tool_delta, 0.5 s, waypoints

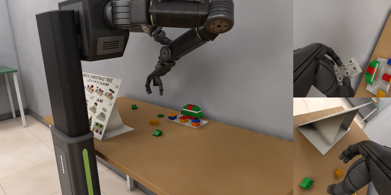R 15 299 1229, 1 100 1, -72 0 70, 57, tips 13 4 104, 20 73 105, 6 74 106, -8 34 56, -18 33 50. L 114 179 1402, -1 100 0, -99 -1 -14, 17, tips 15 -18 91, 15 -58 91, 5 -38 53, -9 -35 47, -18 -35 42. Base. Camera 506, -2 25 97, 100 8 0

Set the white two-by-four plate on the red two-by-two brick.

R500500500500500500501t500500500i500500500m500500500r500500499l500500500 L507492495501500500485t501488495i501512495m500500501r500500500l500500500 B500500500
